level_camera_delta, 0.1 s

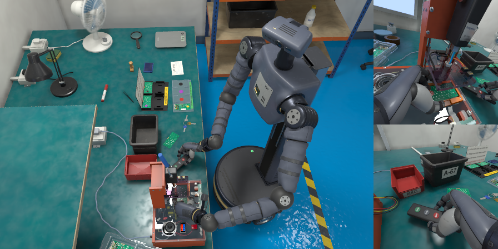R -27 1500 865, -40 82 -40, -72 -2 69, 19, tips 15 23 124, 14 69 125, 7 43 64, -10 41 58, -21 41 52. L -24 1420 621, -3 64 77, 100 2 2, 30, tips 13 -15 124, 15 -76 125, 7 -44 74, -10 -41 66, -21 -39 59. Base. Camera 1542, 0 81 59, 100 0 0

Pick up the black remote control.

R509469501509490502485t502525493i504475492m500501498r499501498l500500500 L519486476503499500498t502497500i500499501m500500500r500500499l500500500 B500500500
